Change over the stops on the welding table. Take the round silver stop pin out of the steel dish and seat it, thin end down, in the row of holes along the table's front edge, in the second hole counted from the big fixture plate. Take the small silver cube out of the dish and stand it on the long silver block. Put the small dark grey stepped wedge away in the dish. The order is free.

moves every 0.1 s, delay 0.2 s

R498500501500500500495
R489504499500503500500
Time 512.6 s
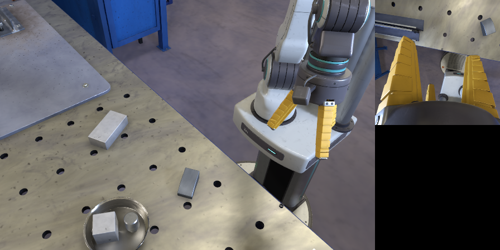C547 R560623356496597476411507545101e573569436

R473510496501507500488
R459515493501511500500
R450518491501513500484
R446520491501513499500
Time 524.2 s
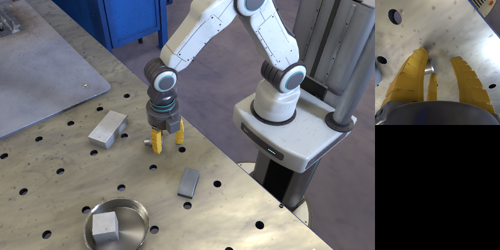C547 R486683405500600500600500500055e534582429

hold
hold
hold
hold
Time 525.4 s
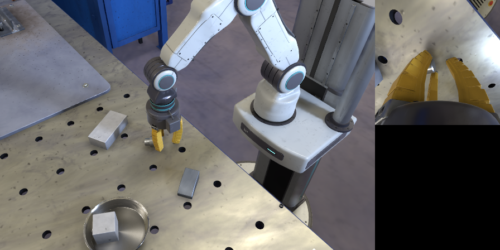C547 R486682405500600500600500500037e534582429

R500488501
R500487500
R499487500
R499489500
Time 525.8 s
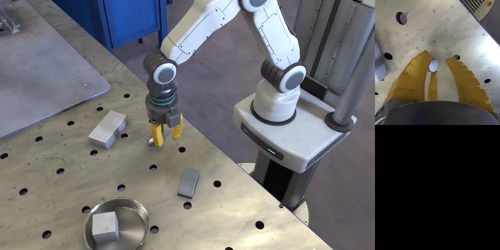C547 R486676405500600500600500500037e536580430

R500493501
hold
hold
hold
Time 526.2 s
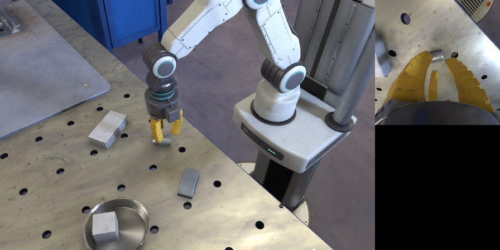C547 R486673405500600500600500500035e538579431

hold
hold
R499501500
hold
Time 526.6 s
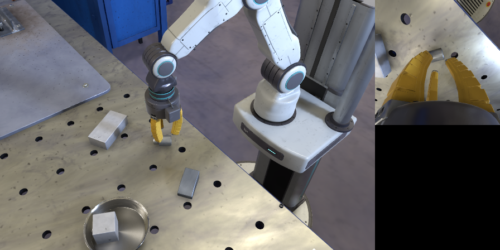C547 R486673405500600500600500500035e538579431

hold
hold
R505501501500499500521
R511503502
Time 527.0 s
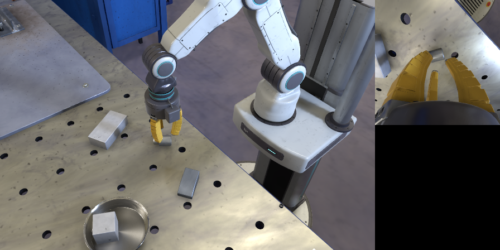C547 R486673405500600500600500500035e538579431

R513504503500499500500
R512505503500499500500
R508508502500499500500
R505512501
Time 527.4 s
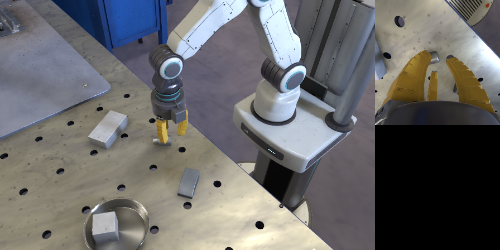C547 R490674406500600500600500501042e540578432

R502514501
R500514500
R500514500
R499513500
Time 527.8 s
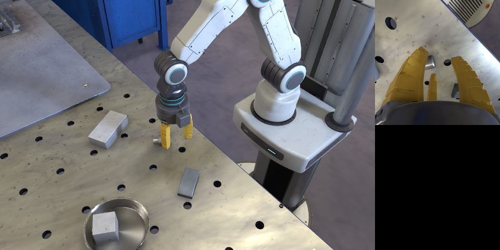C547 R492679406500600500600500502057e540578431

R499507501
R500502501
hold
R500500500500500500476
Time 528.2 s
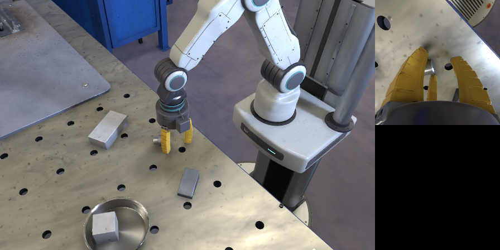C547 R492683406500600500600500502057e537580430

hold
hold
hold
hold
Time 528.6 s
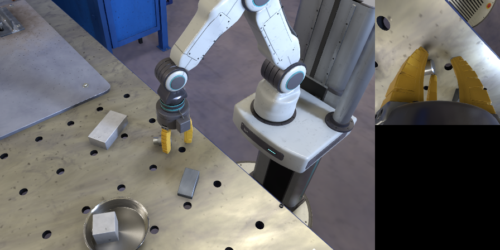C547 R492683406500600500600500502057e537580430

hold
hold
hold
hold
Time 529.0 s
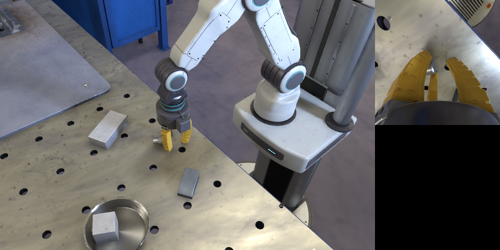C547 R492683406500600500600500502037e537580430

hold
R499500500500500500506
hold
hold
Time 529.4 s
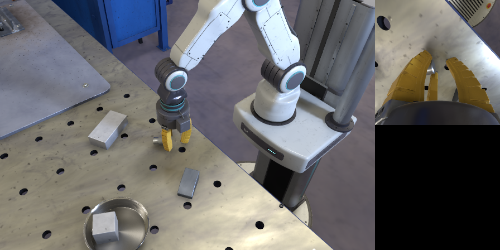C547 R492683406500600500600500502037e537580430

hold
hold
hold
hold
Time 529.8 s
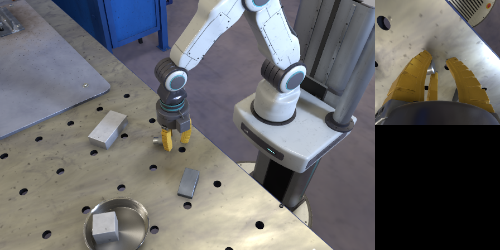C547 R492683406500600500600500502037e537580430

hold
hold
hold
R497497500
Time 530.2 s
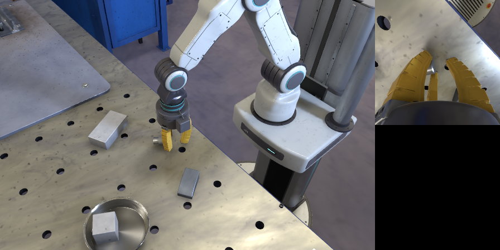C547 R492683406500600500600500502037e537580430

R495493500
R493491501
R493491501500501500500
R493492500
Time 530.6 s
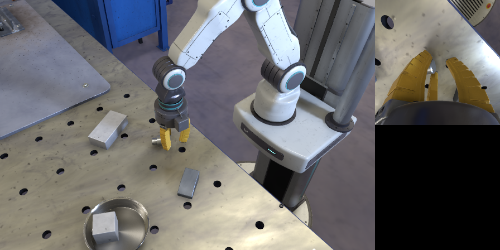C547 R491682406500600500600500502037e537580430

R492492500500501500500
R491493500500501500500
R490494500
R489496500500502501500
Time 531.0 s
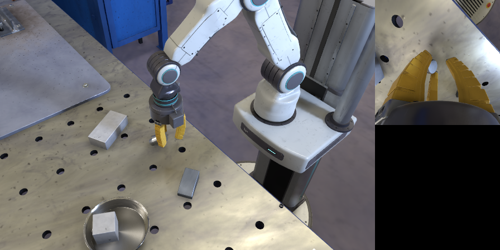C547 R488678406500600500600500500037e537580431

R489497500
R490497500500501500500
R490498500500501500500
R489499500
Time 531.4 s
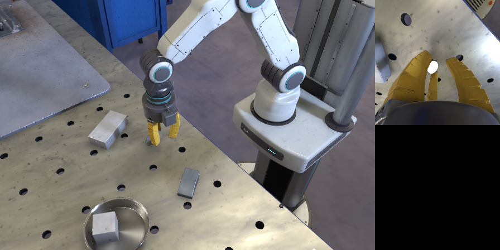C547 R484677406500600500600500498037e535581431

R490500500500501500500
R493500500
hold
hold
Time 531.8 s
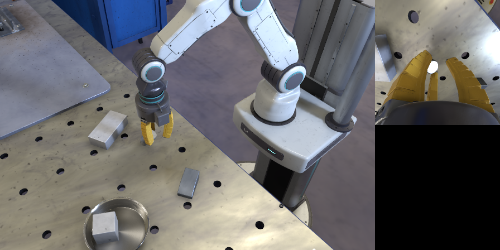C547 R479676406500600500600500497037e532583430

hold
R500500501500500500490
hold
hold
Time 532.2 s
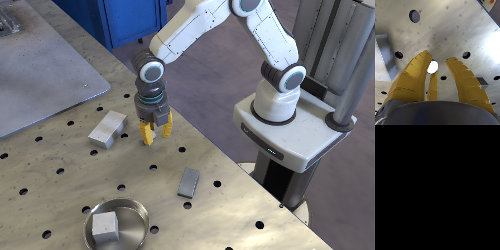C547 R479676406500600500600500497037e532583430

hold
hold
R500500500500500500494
hold
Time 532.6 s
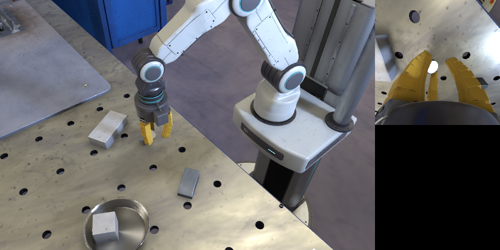C547 R479676406500600500600500497036e532583430

hold
R499500500
hold
hold
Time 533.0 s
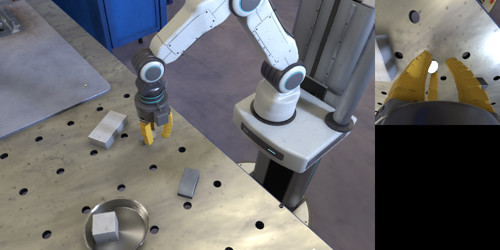C547 R479676406500600500600500497036e532583430

R500500500500500500505
hold
hold
hold
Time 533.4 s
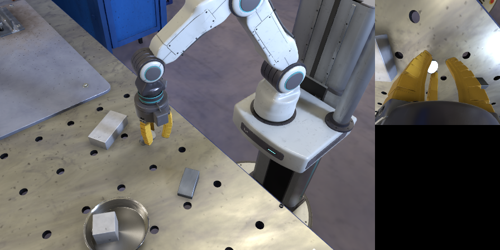C547 R479676406500600500600500497036e532583430

hold
hold
hold
hold
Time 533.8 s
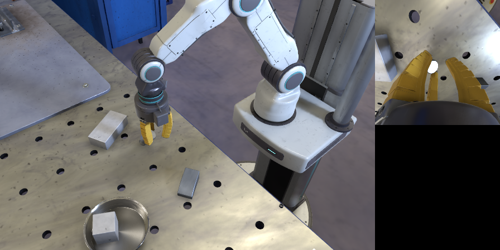C547 R479676406500600500600500497036e532583430

hold
hold
hold
hold
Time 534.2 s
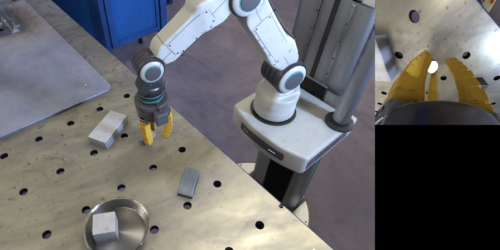C547 R479676406500600500600500497036e532583430

hold
hold
hold
hold
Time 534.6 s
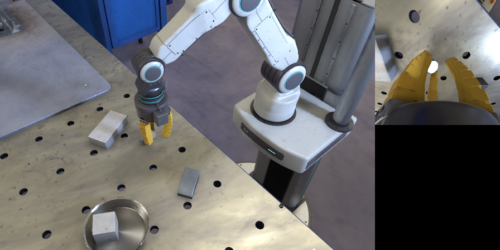C547 R479676406500600500600500497036e532583430

hold
hold
hold
hold
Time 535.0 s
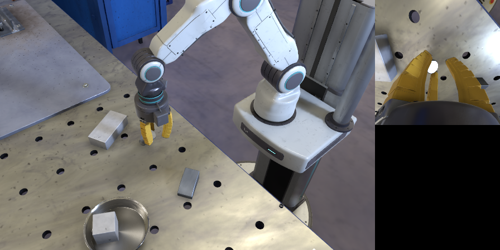C547 R479676406500600500600500497036e532583430

hold
hold
hold
hold
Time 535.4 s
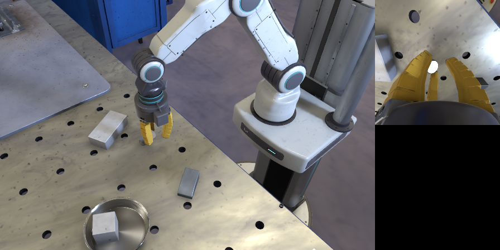C547 R479676406500600500600500497036e532583430

hold
hold
hold
hold
